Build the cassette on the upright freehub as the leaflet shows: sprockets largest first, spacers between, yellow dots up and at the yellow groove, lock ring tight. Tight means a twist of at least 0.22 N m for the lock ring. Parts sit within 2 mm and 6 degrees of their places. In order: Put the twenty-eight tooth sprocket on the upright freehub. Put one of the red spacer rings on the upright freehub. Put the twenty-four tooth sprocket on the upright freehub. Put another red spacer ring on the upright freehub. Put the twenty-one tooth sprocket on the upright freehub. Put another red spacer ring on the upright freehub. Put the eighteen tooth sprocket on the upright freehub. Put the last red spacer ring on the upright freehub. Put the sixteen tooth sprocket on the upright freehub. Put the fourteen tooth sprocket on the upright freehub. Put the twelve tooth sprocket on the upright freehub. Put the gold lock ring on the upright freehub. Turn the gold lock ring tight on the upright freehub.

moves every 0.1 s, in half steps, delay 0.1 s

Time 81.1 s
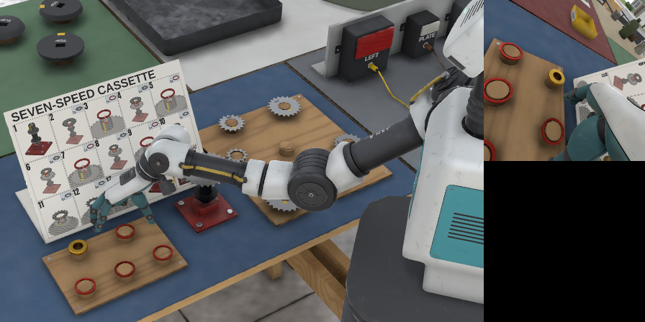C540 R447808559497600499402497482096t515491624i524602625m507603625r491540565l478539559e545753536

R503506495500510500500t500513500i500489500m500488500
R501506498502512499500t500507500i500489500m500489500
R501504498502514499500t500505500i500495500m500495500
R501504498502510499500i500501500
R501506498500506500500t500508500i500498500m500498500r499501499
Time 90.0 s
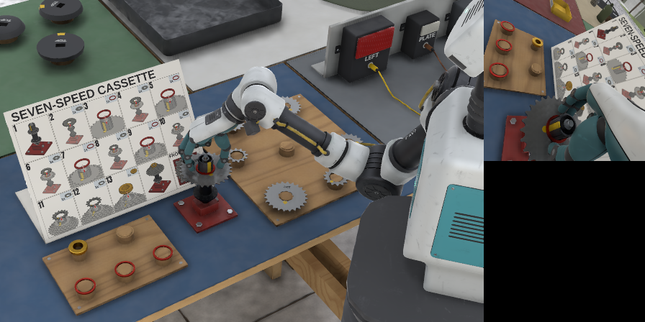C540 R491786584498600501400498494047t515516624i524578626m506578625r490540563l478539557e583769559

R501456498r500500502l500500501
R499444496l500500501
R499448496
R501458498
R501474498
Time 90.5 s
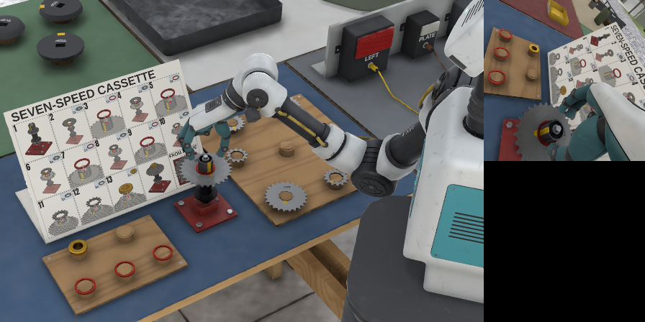C540 R491776584498600501400498494048t515516624i524578626m506578625r490540566l479539559e580767562

R501486498
hold
hold
R518498499t500494500i500506500m500506500
R537498500500504500500t500488500i500512500m500511500
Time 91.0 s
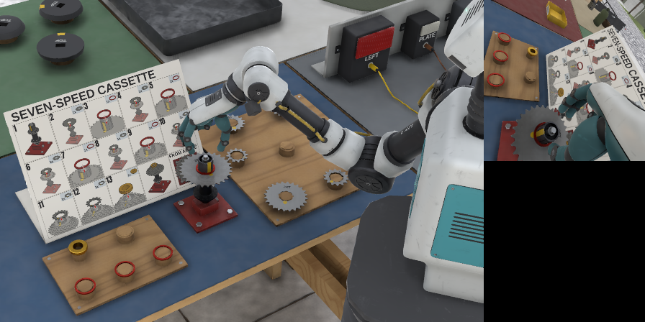C540 R491773584498600501400498494048t515516624i524578626m506578625r490540566l479539559e579766563

R554502500500516500500i500510500
R560504500500526500500
R560508500500534500500
R556510499500538500500
R551514498499540498500
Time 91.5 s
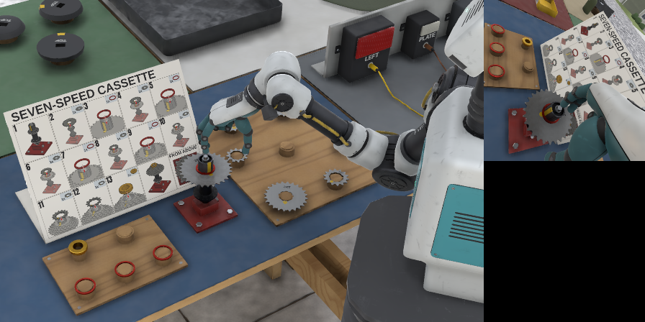C540 R503774584498600501401498510070t515504624i524589626m506589625r490540566l479539559e594768566

R548516499499540498500
R546518500499540498500
R546522500499540498500
R546524500499540498500
R546526500499540498500
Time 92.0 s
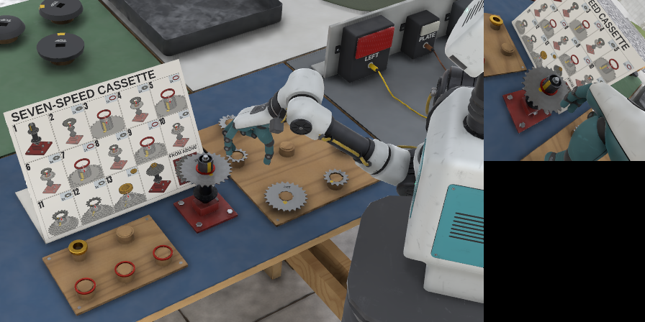C540 R515779585499600501410499543070t515504624i524589626m506589625r490540566l479539559e605772560

R544528500502540499500
R541532499502540499500
R537534500499540498500
R535536499499540498500
R533538499499540498500
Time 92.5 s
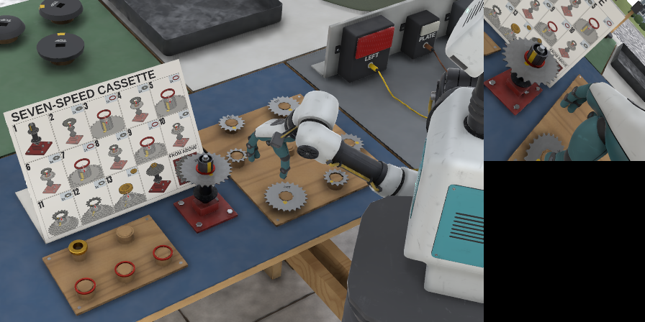C540 R526787585499600501430499572070t515504624i524589626m506589625r490540566l479539559e612776548

R531540500499540498500
R529542500500538500500
R527546499500534500500
R525554499499526498500
R518556499501516498500
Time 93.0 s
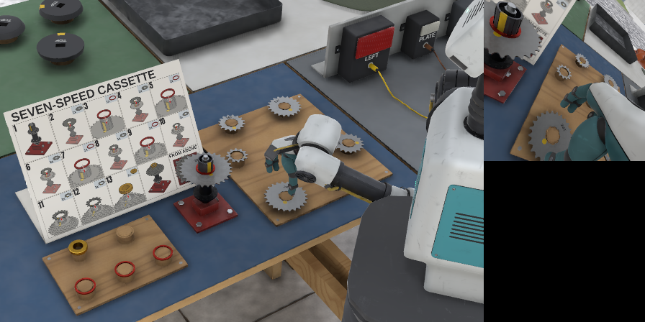C540 R534798585499600500458500591070t515504624i524589626m506589625r490540566l479539559e615778536

R510546499502508499500
R504530499
R499514498
R499504498
hold
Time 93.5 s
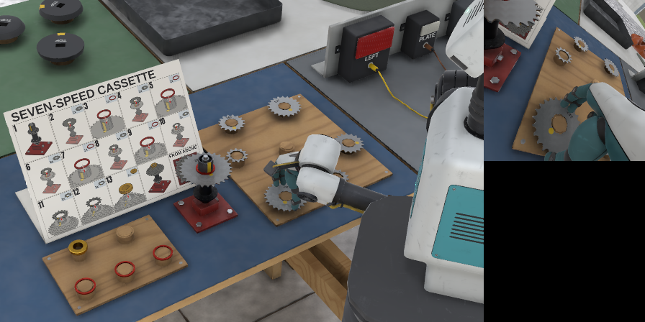C540 R537808586500600500465500594070t515504624i524589626m506589625r490540566l479539559e619778533

hold
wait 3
R496498499
hold
hold
hold
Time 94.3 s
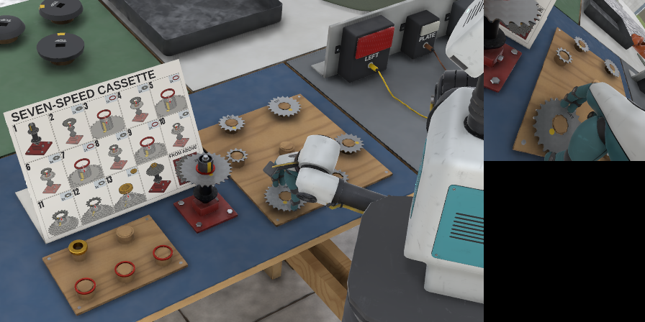C540 R537808586500600501465500594070t515504624i524589626m506589625r490540566l479539559e618778533

Ri497504500m498508500
Ri497510498m498513499
Ri499513497m498513499
Ri501512497m499513498
Ri501512496m500513497
Ri501512496m500511498
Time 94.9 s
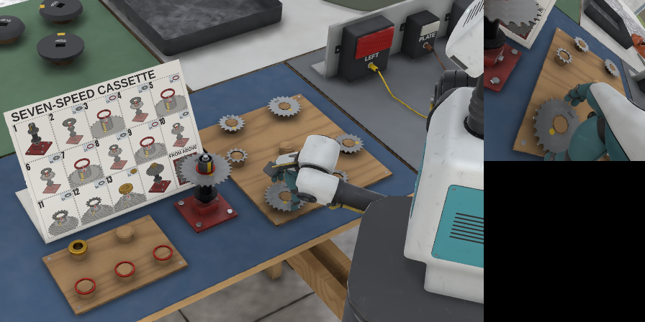C540 R537808586500600500465500594088t515504624i522605623m504607624r490540566l479539559e618778533

Ri501512495m500507499
Ri501511495m500505500
Ri501509495m500504499
Ri501506497m500504500
Ri500504498m500504500
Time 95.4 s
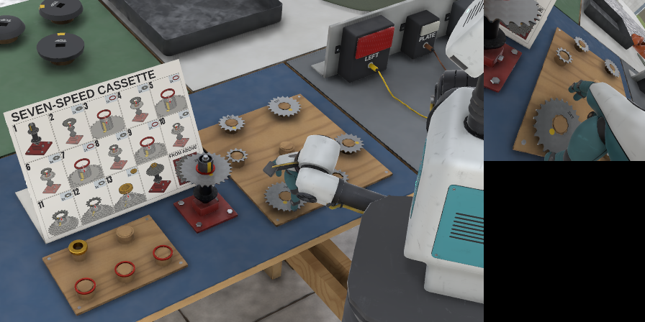C540 R537808586500600500465500594096t515504624i524623615m504619622r490540566l479539559e618778533

Ri500503499m500504500
Ri500503498
R498502499i500503498
R499512498
R499522498
R501526498498500501500
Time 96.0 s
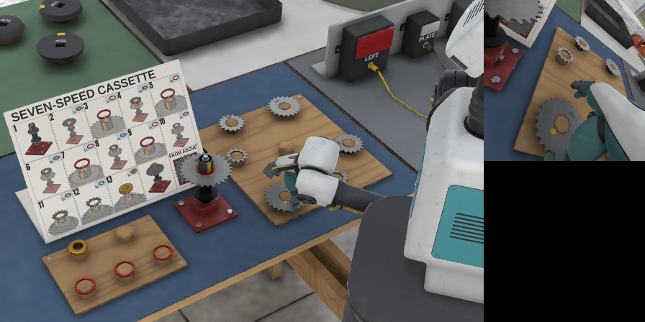C540 R537810586500600500465500594096t515504624i524629611m504624622r490540566l479539559e619778533

R498520501
R498512507
R496504507
hold
hold
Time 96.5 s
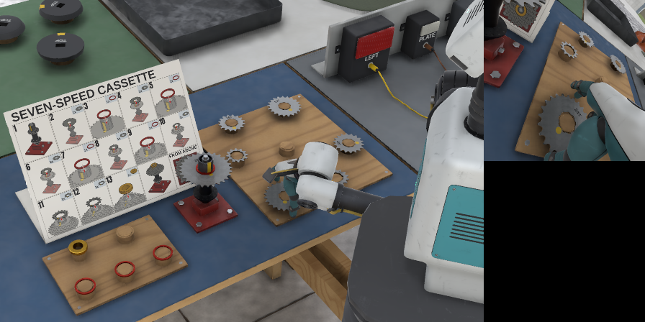C540 R537814587500600499465500594096t515503624i524629611m504624622r490540566l479539559e620777534

hold
Rm500492502
hold
Rm500493502
Rm500496501
hold
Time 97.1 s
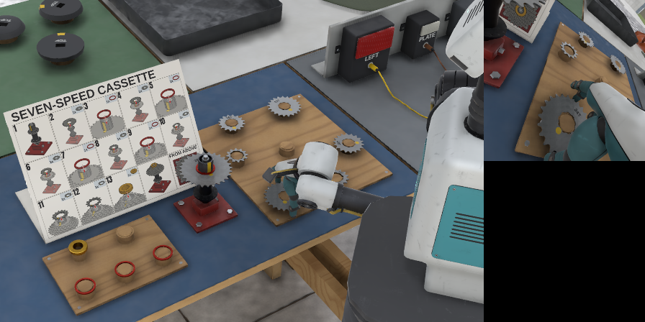C540 R537814587500600500465500594096t515503624i524629611m504615624r490540566l479539559e619777534

hold
Rm500498500
R498498499m499497500
Rm499496500
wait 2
R498490499m501497502
R499484498
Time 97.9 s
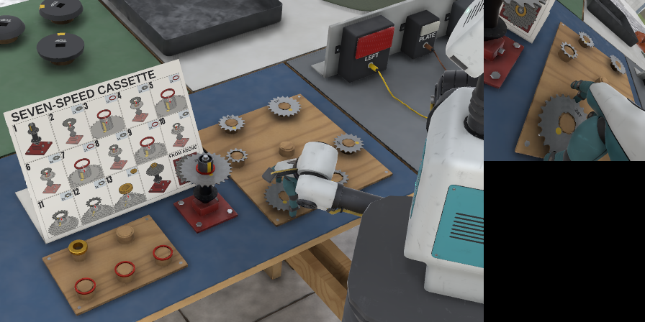C540 R537814587500600500465500594096t515502624i524629611m503613624r490540566l479539559e619777534

hold
hold
R498496499
hold
hold
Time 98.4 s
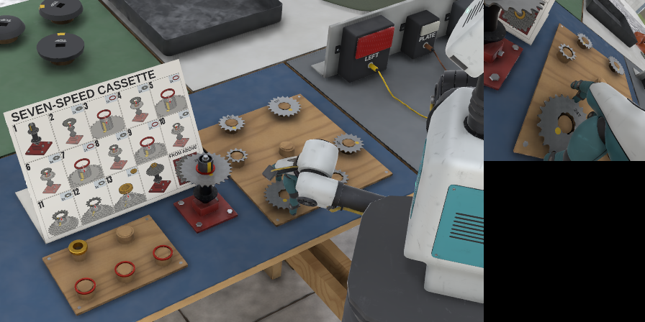C540 R537813587500600500465500594096t515502624i524629611m504613625r490540566l479539559e619777534

R499480498
R498462499500498500500
R493436498500490500500
R487420497499482502500
R478410496499474502500
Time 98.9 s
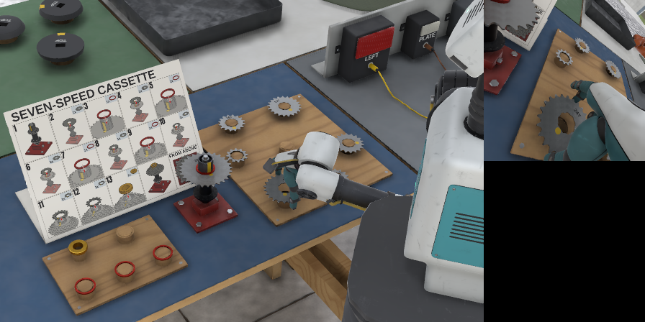C540 R536806587500600499462500593096t515502624i524629611m504613625r490540566l479539559e618777536

R467406495497466505500
R452408493497462505500
R442418491495462505500
R428430489495464504500
R420442487495464504500
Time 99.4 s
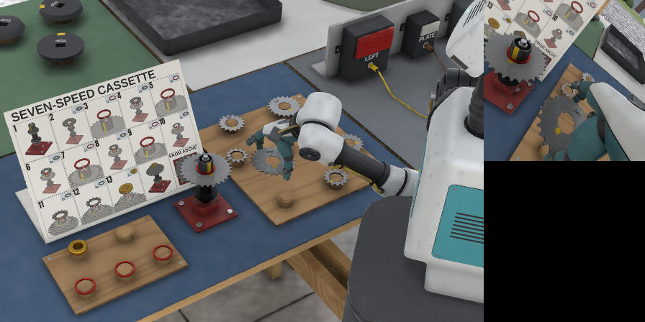C540 R527785586496600497438500579096t515502624i524629611m504613625r490540566l479539559e612775550

R409454486495464505500
R405468485495464505500
R405482485495468504500
R409494486495472504500
R424506488497482503500
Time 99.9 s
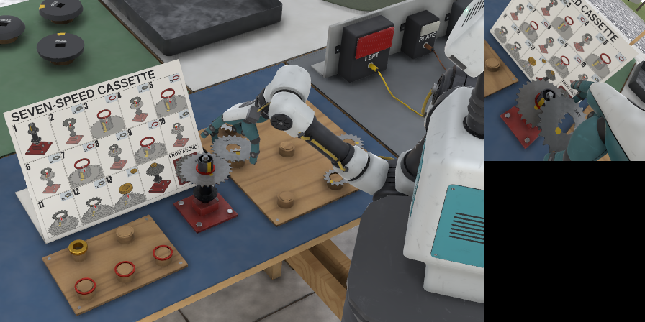C540 R505775583495599491417501556096t515502624i524629611m504613625r490540566l479539559e589773553

R445518490
R469522492
R486518496
R497508497
hold
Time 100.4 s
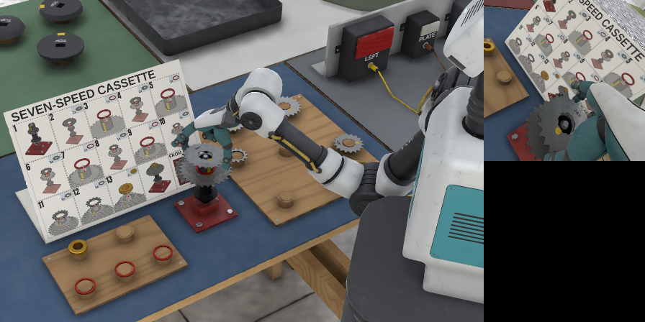C540 R492779581495599489413501549096t515502624i524629611m504613625r490540566l479539559e579772548

R501498498
hold
hold
hold
hold
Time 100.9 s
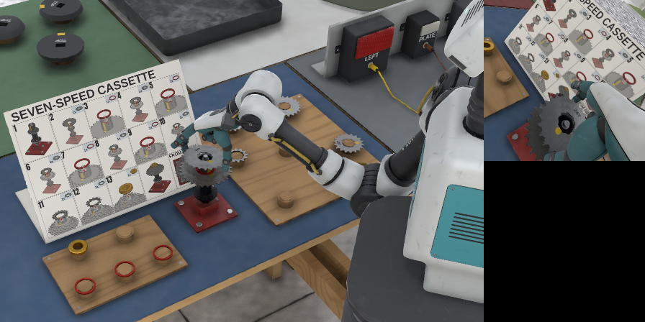C540 R492780581495599489413501550096t515502624i524629611m504613625r490540566l479539559e579772548

R503496497
hold
hold
hold
R501496498506498498500
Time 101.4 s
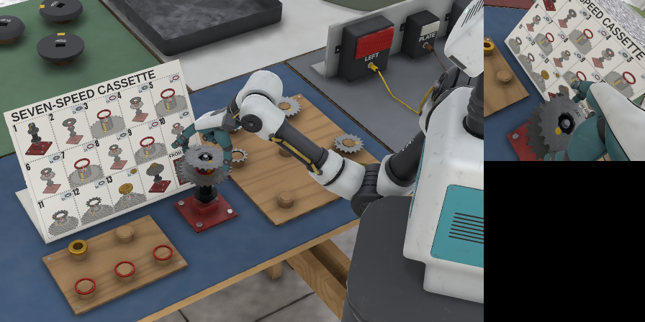C540 R492780581495599489413501550096t515502624i524629611m504613625r490540566l479539559e579772548

R503498495510500497500
hold
R501498496
hold
hold
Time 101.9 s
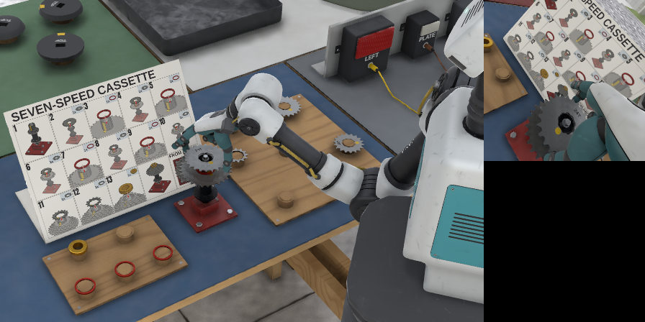C540 R492780581496600493413500550096t515502624i524629611m504613625r490540566l479539559e578773545

hold
R502496499
R502498499
R500498500
hold
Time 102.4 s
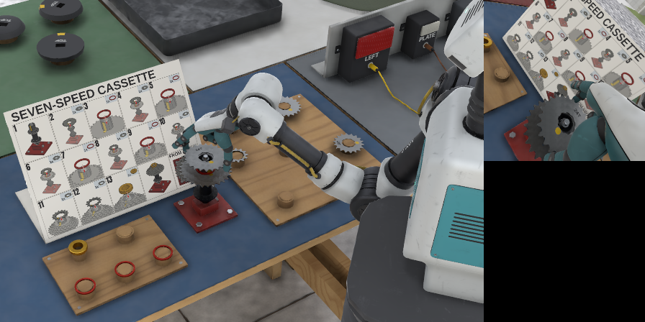C540 R493781581496600493413500550096t515502624i524629611m504613625r490540566l479539559e579773545

R499498498
R501498496
hold
R500498494
R501498496499500498500
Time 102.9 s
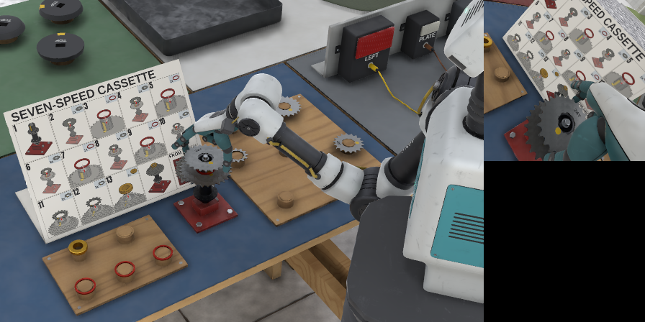C540 R492781581496600493413500550096t515502624i524629611m504613625r490540566l479539559e579773545

R501498496
R499496498502500499500
R499498498504500499500
R499498496506500498500
R501498496505500496500
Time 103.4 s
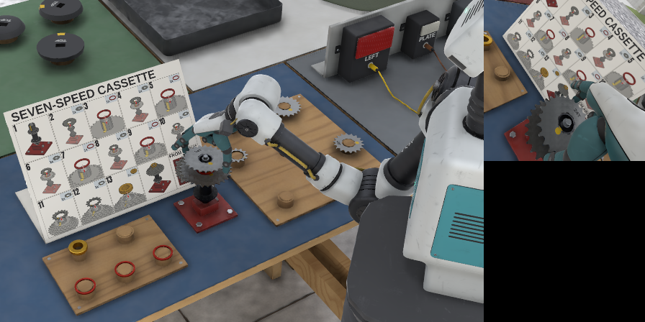C540 R492781581497600494413501550096t515502624i524629611m504613625r490540566l479539559e578773544

R501498496505500496500
R501498498505500496500
hold
hold
hold
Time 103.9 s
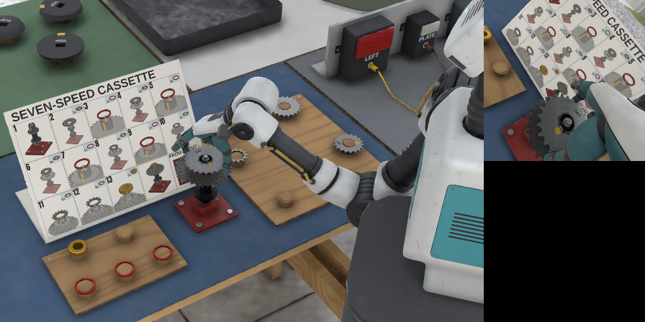C540 R492782581500600497413501550096t515502624i524629611m504613625r490540566l479539559e576773542

R499502498502500499500
R501508498
R501512496502500499500
R501512498502500501500
R501510498
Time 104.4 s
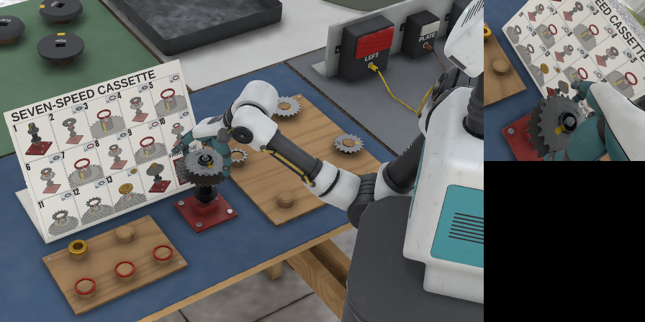C540 R492784581500600499413501550096t515502624i524629611m504613625r490540566l479539559e577773541

R501508498
hold
hold
hold
Rt498493500m500508498
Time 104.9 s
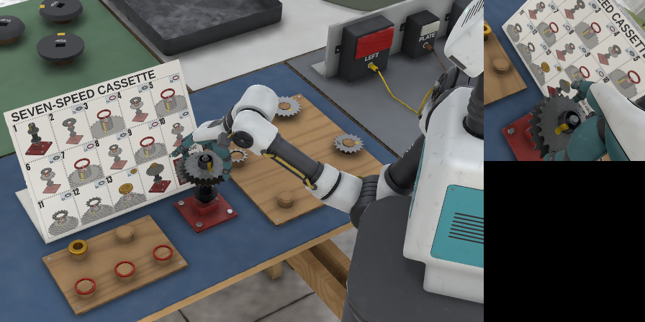C540 R492786581500600499413500550096t515502624i524629611m504613625r490540566l479539559e578774540

Rt497487499m500511497
Rt498487498m500511496
Rt500495499m500503499
Rt502504501m500498501
Rt502507501m500496501
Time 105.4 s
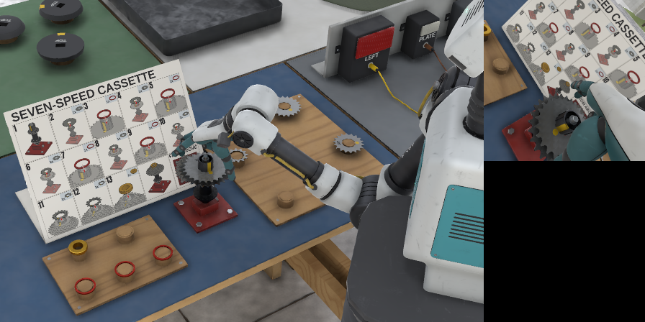C540 R492786581500600499413500550096t513490623i524629611m504624622r490540566l479539559e578773540

Rt502506501
hold
Rt501502500
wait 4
R501480498
R501462498
R501446498
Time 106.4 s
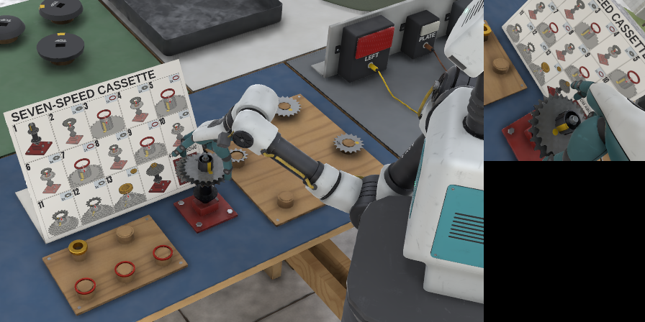C540 R492785581500600499413500550096t516498624i524629611m504620623r490540566l479539559e578773540

R501442498
R499450498
R499466498
R501482498
hold
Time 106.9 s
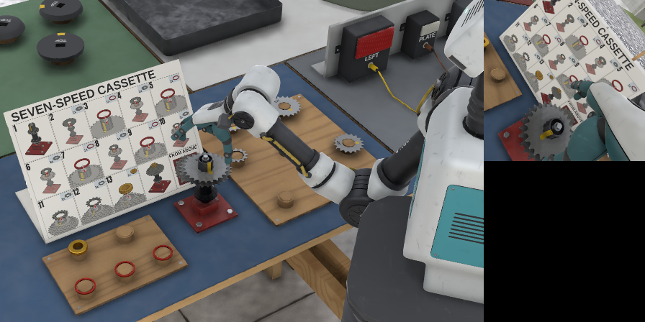C540 R492774581499600499413500550096t516498624i524629611m504620623r490540566l479539559e572771542

hold
hold
R487496483t499514500i500460514m502474502
R474498466500496500500
R458500447500486500500t499507500i500469508m502482501
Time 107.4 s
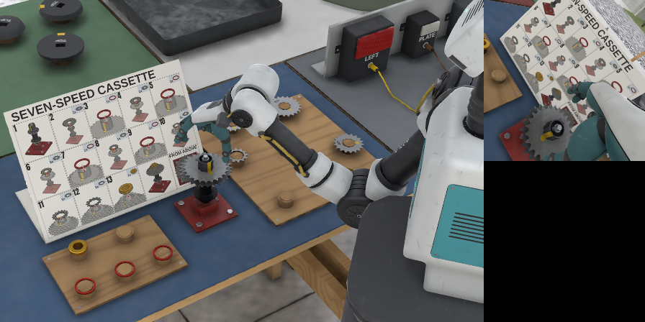C540 R491773580500600499413500549085t516505624i524606623m505604625r490540566l479539559e571771541

R452502439502476499500t500503500i500485501m501487500
R452506439502466499500i500495500m500487500
R455508444500460500500t500502500i500496500m500494500
R458510447501458502500i500498500m500496500
R460510447501460502500t500505500m500500501r500500499
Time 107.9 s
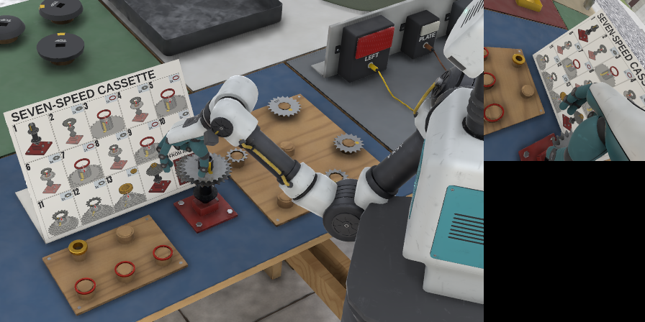C540 R479775566500600499403501526058t515511624i524584625m506585625r490540566l479539559e563768531

R460514445501460502500t499500500m500498500r499500500
R460516447501460502500t500499500m500498500
R461520449501458502500
R461522449500458500500
R461524451498460501500
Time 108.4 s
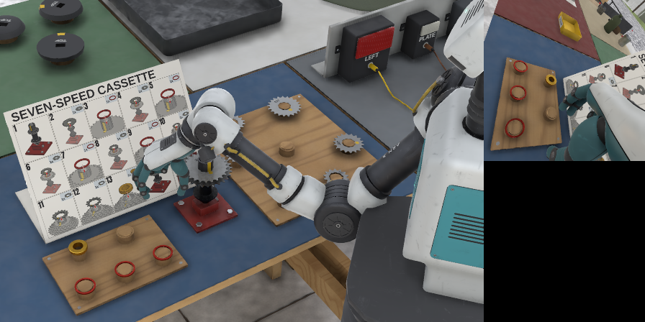C540 R469780553500600500401500490056t515512624i524582625m506582625r490540566l479539560e558765527

R462526452499460502500r501500500
R464530452501458502500
R464532452501458502500
R466536453499460502500
R467540457499460502500
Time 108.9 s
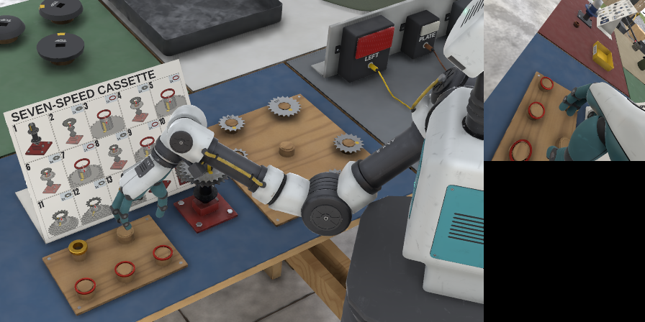C540 R459788542499600500410499455056t515512624i524582625m506582625r490540566l479539560e551760526

R470548459501462502500
R470554461501464502500
R474558466501476502500
R480556474501488502500
R491546484
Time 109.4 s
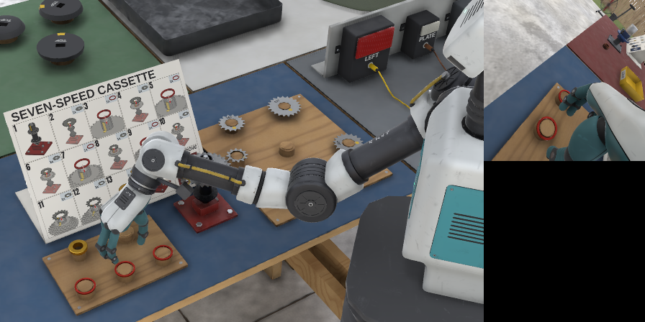C540 R451802533499600499426499432056t515512624i524582625m506582625r491540566l479539560e543752527

R497530490
R501512496
R501502498
R501498498500500500500
hold
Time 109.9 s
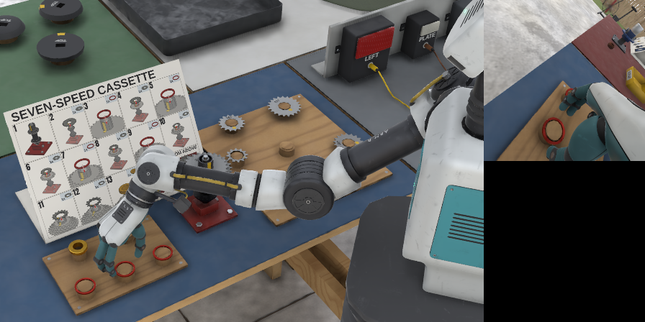C540 R450808531498600499427498432056t515512624i524582625m506582625r491540566l479539560e542751527

hold
R502506499
R502512499
R502516499
R501516498
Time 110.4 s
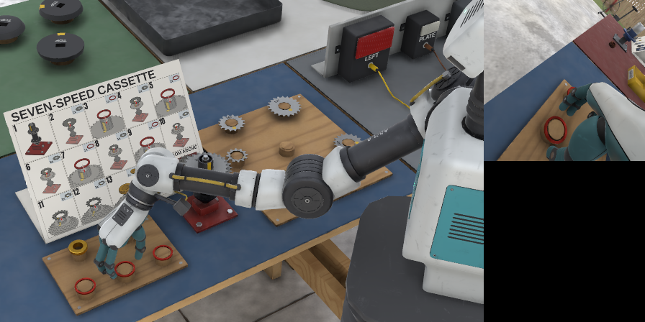C540 R450810531499600499427498432056t515512624i524582625m506582625r491540566l479539560e541750528

R501514498
R501508498
hold
hold
hold
Rt500512500i500488500m500488500
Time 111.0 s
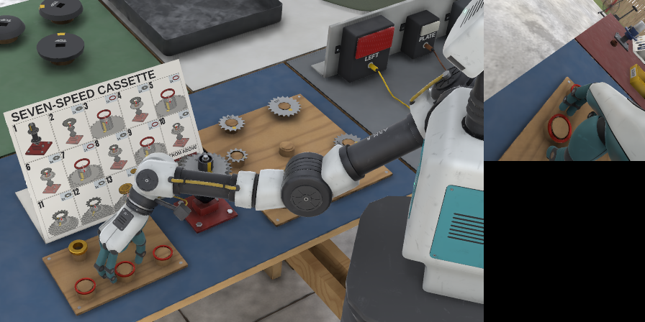C540 R450813531499600499427498432056t515512624i524582625m506582625r491540566l479539560e541750528

R501498498
Rt500503500i500499500m500499500
Rt500504499i499499499m500499499r499500498l500501498
R501494498t500505499m500498499r500500497l501500497
R501490498i500497500r500500497l501500497
